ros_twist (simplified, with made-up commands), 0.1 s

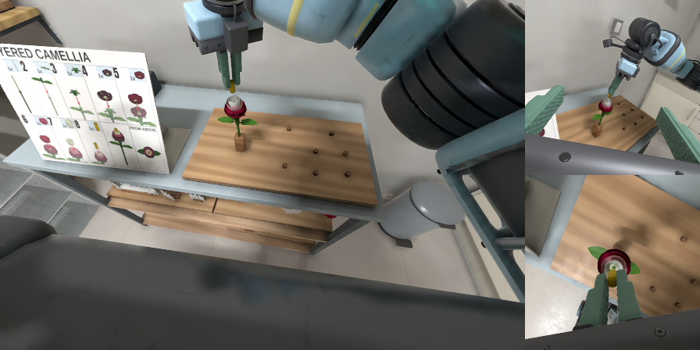R 563 122 245, 12 10 -99, 61 -79 -1, 12. L 395 367 367, 64 -77 -7, -76 -64 7, 110. Base. Camera 210 9 447, 53 7 -85, 13 -99 0

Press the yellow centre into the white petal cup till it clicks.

right_twist: {linear: {x: -0.003, y: -0.022, z: 0.002}, angular: {x: 0.00, y: 0.00, z: 0.00}}
right_gripper: {position: 0.006}
left_twist: {linear: {x: 0.000, y: 0.000, z: 0.000}, angular: {x: 0.00, y: 0.00, z: 0.00}}
left_gripper: {position: 0.110}
cmd_vel: {linear: {x: 0.008, y: 0.021}, angular: {z: 0.00}}
